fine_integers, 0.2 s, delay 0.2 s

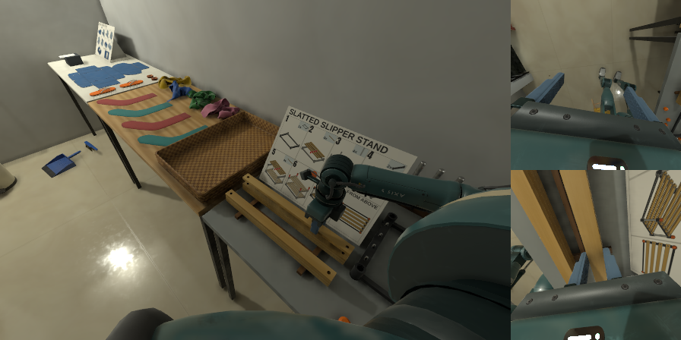R 344 -349 884, 0 0 -100, 34 -94 0, 27. L 399 318 1153, 0 0 -100, 0 -100 0, 110. Base. Camera 105 -36 1416, 67 -32 -67, -43 -90 0
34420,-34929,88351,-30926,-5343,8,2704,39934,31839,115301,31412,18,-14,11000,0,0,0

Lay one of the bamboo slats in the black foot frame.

33035,-34293,97984,-31320,-2168,-19,1558,39920,31845,115306,31411,17,-11,11000,4,12,0
